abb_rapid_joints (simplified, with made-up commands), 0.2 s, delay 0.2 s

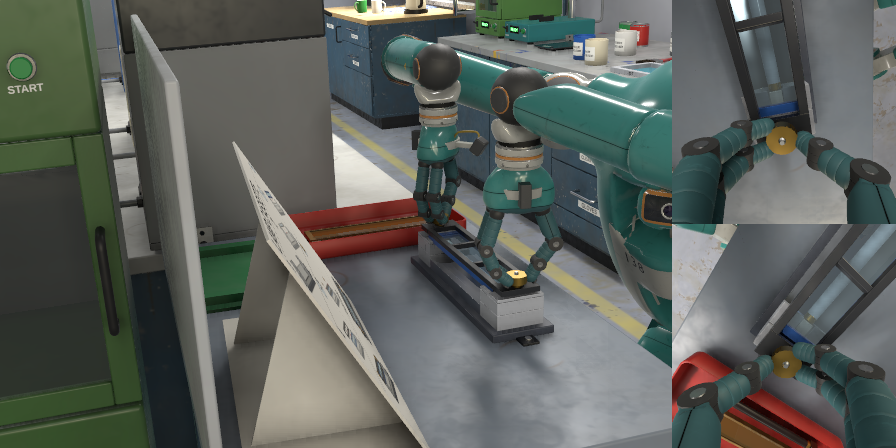R joints 85 102 -34 140 113 -93 44, 335 -275 910, 0 0 -100, 93 38 0, 17, tips 0 -17 145, 12 16 146, -12 17 146. L joints 122 40 -67 105 -81 98 -120, 426 -17 906, 0 0 -100, -83 55 0, 16, tips 0 18 145, 12 -16 146, -12 -16 146. Torso joints 352. Base. Camera 1183 711 1334, -52 -79 -32, -83 56 -6
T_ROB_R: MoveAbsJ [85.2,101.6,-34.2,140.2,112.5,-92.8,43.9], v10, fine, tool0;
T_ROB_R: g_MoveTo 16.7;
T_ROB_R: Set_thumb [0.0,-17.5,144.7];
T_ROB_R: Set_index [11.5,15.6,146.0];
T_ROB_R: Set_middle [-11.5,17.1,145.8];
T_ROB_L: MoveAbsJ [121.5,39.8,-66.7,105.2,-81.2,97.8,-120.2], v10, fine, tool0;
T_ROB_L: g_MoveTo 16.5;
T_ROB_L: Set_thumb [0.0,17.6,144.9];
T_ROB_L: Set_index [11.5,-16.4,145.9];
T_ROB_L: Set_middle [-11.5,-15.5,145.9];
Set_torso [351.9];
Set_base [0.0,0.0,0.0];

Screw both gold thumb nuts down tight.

T_ROB_R: MoveAbsJ [86.6,101.6,-35.6,140.1,112.4,-92.6,99.8], v30, fine, tool0;
T_ROB_R: g_MoveTo 2.0;
T_ROB_R: Set_thumb [0.0,3.5,134.7];
T_ROB_R: Set_index [11.5,-0.9,139.1];
T_ROB_R: Set_middle [-11.5,0.6,139.0];
T_ROB_L: MoveAbsJ [121.6,39.9,-66.6,105.2,-81.0,97.9,-120.5], v10, fine, tool0;
T_ROB_L: g_MoveTo 2.0;
T_ROB_L: Set_thumb [0.0,-6.6,133.6];
T_ROB_L: Set_index [11.5,6.5,134.9];
T_ROB_L: Set_middle [-11.5,3.3,137.9];
Set_base [-0.2,-0.1,0.0];
